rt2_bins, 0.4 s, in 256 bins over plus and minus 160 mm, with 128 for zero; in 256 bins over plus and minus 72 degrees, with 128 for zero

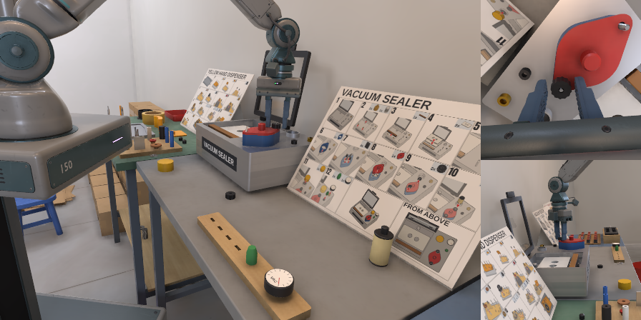R 562 257 162, 0 0 -100, -99 12 0, 33. Camera 560 -583 337, -10 94 -32, 99 12 3

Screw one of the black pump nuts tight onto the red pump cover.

0 128 128 128 128 128 212 179
